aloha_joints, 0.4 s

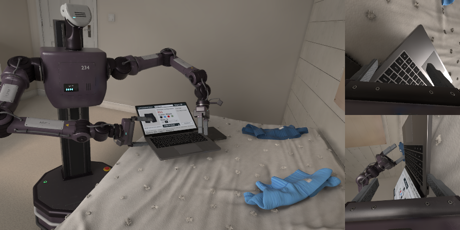R joints 62 20 -94 100 0 3 -29, 411 248 120, 9 99 -12, -1 -12 -99, 110. L joints 36 104 -47 98 -48 19 -42, 467 525 101, 48 -18 -86, 53 -72 45, 110. Torso joints 475. Camera 1344 -182 609, -80 48 -36, 48 87 8
[0.633, 1.819, -0.822, 1.717, -0.833, 0.334, -0.733, 1.00, 1.081, 0.352, -1.634, 1.738, 0.004, 0.050, -0.509, 1.00, 0.475]

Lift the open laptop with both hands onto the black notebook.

[0.663, 1.965, -1.012, 1.657, -0.688, 0.535, -0.732, 1.00, 1.024, 0.106, -1.632, 1.593, 0.050, 0.034, -0.555, 1.00, 0.475]
